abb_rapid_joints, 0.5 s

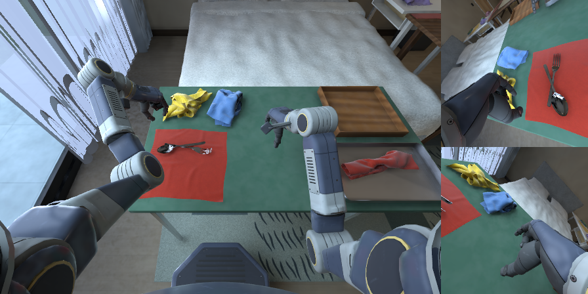R joints 28 19 -31 105 14 -80 -3, 496 -177 914, 8 2 -100, 98 20 8, 57, tips 15 -4 124, 15 94 127, 6 43 74, -10 40 66, -21 39 60. L joints -1 50 32 60 12 -99 -77, 575 229 912, -1 0 -100, -53 85 0, 17, tips 15 -25 124, 15 -69 125, 6 -44 75, -10 -40 66, -22 -39 59. Torso joints 600. Base. Head 0 57. Camera 72 0 1452, 56 0 -83, 0 -100 0
T_ROB_R: MoveAbsJ [27.9,19.0,-31.5,104.7,14.1,-80.0,-2.8], vmax, fine, tool0;
T_ROB_R: g_MoveTo 57.3;
T_ROB_R: Set_thumb [15.2,-3.7,124.4];
T_ROB_R: Set_index [15.1,93.7,126.6];
T_ROB_R: Set_middle [6.0,43.4,74.5];
T_ROB_R: Set_ring [-9.8,40.3,66.2];
T_ROB_R: Set_little [-21.0,39.0,59.6];
T_ROB_L: MoveAbsJ [-1.2,50.1,32.0,60.1,11.9,-99.5,-76.9], vmax, fine, tool0;
T_ROB_L: g_MoveTo 16.5;
T_ROB_L: Set_thumb [15.1,-24.9,124.0];
T_ROB_L: Set_index [15.0,-69.0,125.2];
T_ROB_L: Set_middle [6.3,-43.8,74.6];
T_ROB_L: Set_ring [-9.9,-40.1,65.9];
T_ROB_L: Set_little [-21.6,-38.9,59.4];
Set_torso [599.7];
Set_base [0.0,0.0,0.0];
Set_head [-0.1,57.2];

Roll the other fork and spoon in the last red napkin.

T_ROB_R: MoveAbsJ [24.8,25.2,-32.7,96.9,24.1,-79.2,-12.0], vmax, fine, tool0;
T_ROB_R: g_MoveTo 25.4;
T_ROB_R: Set_thumb [15.2,20.3,124.4];
T_ROB_R: Set_index [15.2,74.7,125.5];
T_ROB_R: Set_middle [6.0,43.2,74.4];
T_ROB_R: Set_ring [-9.9,40.4,65.9];
T_ROB_R: Set_little [-20.7,39.0,59.1];
T_ROB_L: MoveAbsJ [0.2,50.8,31.2,56.6,12.4,-98.9,-80.5], vmax, fine, tool0;
T_ROB_L: g_MoveTo 16.8;
T_ROB_L: Set_thumb [15.2,-24.5,124.0];
T_ROB_L: Set_index [14.8,-69.1,125.1];
T_ROB_L: Set_middle [6.2,-43.9,74.7];
T_ROB_L: Set_ring [-9.9,-40.2,66.0];
T_ROB_L: Set_little [-21.1,-39.7,58.9];
Set_base [0.0,-0.2,0.0];
